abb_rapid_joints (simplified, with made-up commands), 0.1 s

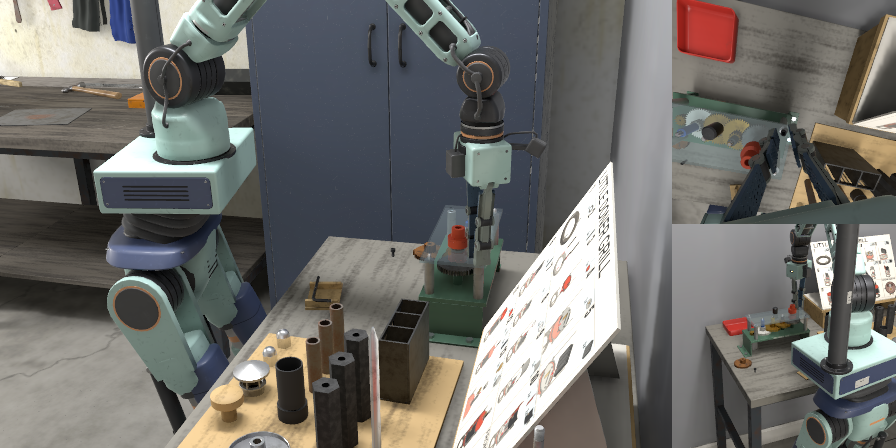R joints 20 41 4 95 -3 45 -33, 535 -162 157, 0 0 -100, 30 -95 0, 20. Torso joints 417. Base. Camera 490 -1288 672, -15 91 -38, 99 14 -5
MoveAbsJ [20.4,40.8,3.7,94.7,-3.5,44.7,-32.5], v10, fine, tool0;
g_MoveTo 19.5;
Set_torso [416.9];
Set_base [0.0,0.0,0.0];

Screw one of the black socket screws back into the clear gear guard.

MoveAbsJ [25.2,41.2,10.3,94.7,-9.7,44.9,-54.8], v300, fine, tool0;
Set_base [-0.2,0.1,0.0];
